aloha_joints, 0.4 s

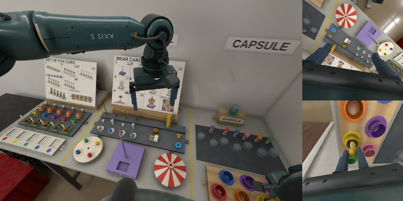R joints 37 106 -97 133 -141 53 -29, 143 -464 80, -3 -26 -97, 99 -13 0, 22. L joints 111 1 -96 83 -69 87 -100, 409 -77 361, 0 0 -100, 0 100 0, 110. Torso joints 495. Base. Head -10 40. Camera 113 -15 629, 75 -13 -64, -17 -98 0
[1.934, 0.023, -1.673, 1.453, -1.199, 1.526, -1.739, 1.00, 0.642, 1.844, -1.693, 2.328, -2.464, 0.933, -0.504, 0.20, 0.495, 0.000, 0.000, 0.000, -0.174, 0.698]

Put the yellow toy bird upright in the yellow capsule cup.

[1.934, 0.023, -1.673, 1.453, -1.199, 1.526, -1.738, 1.00, 0.626, 1.766, -1.726, 2.265, -2.517, 0.916, -0.442, 0.15, 0.495, 0.000, 0.000, 0.000, -0.176, 0.698]
